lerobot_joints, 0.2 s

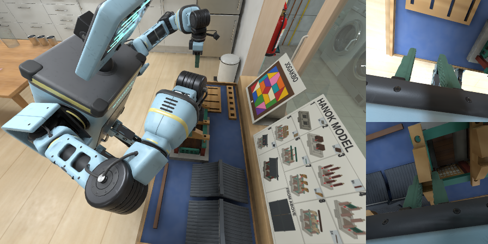R joints 133 23 -82 100 104 -101 -107, 468 -67 1007, 0 0 -100, -11 99 0, 18. L joints 148 73 -91 118 109 -108 57, 402 363 1033, 0 0 -100, 15 -99 0, 39. Torso joints 349. Base. Camera 549 -438 1506, -18 62 -76, 96 27 -1
{"right_j1.pos": 133.3, "right_j2.pos": 23.3, "right_j3.pos": -81.7, "right_j4.pos": 100.4, "right_j5.pos": 103.6, "right_j6.pos": -100.8, "right_j7.pos": -107.4, "right_grip.pos": 16, "left_j1.pos": 148.1, "left_j2.pos": 72.6, "left_j3.pos": -91.0, "left_j4.pos": 118.2, "left_j5.pos": 109.2, "left_j6.pos": -107.7, "left_j7.pos": 57.1, "left_grip.pos": 35, "t1.pos": 349.1, "forward.pos": 0.0, "left.pos": 0.0, "turn_left.pos": 0.0}

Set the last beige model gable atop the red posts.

{"right_j1.pos": 131.5, "right_j2.pos": 23.0, "right_j3.pos": -82.4, "right_j4.pos": 101.1, "right_j5.pos": 101.8, "right_j6.pos": -99.6, "right_j7.pos": -108.9, "right_grip.pos": 0, "left_j1.pos": 148.1, "left_j2.pos": 72.6, "left_j3.pos": -91.0, "left_j4.pos": 118.2, "left_j5.pos": 109.2, "left_j6.pos": -107.7, "left_j7.pos": 57.1, "left_grip.pos": 35, "t1.pos": 349.1, "forward.pos": 0.0, "left.pos": -0.2, "turn_left.pos": 0.0}
